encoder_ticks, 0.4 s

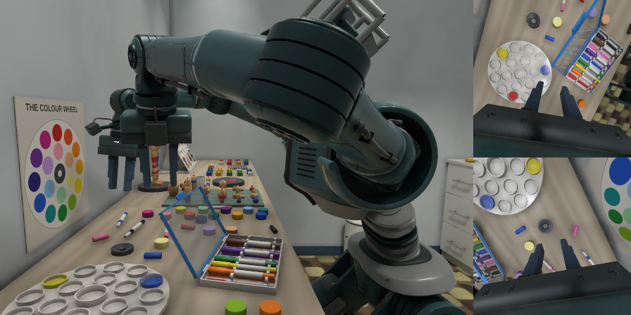R joints 115 8 -116 61 123 -77 -26, 570 -29 161, 7 10 -99, 95 -32 4, 34. L joints 117 53 -95 107 -63 89 -24, 419 184 221, 3 -24 -97, -99 -17 1, 34. Torso joints 273. Base. Camera 289 728 331, -1 -99 -13, -100 1 1
3353,2138,726,2746,3453,1176,1756,34,3382,2649,965,3266,1331,3055,1770,34,273,0,0,2048

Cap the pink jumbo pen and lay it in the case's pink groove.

3219,2100,683,2546,3452,1229,1828,34,3381,2649,965,3267,1330,3054,1770,34,274,0,0,2048
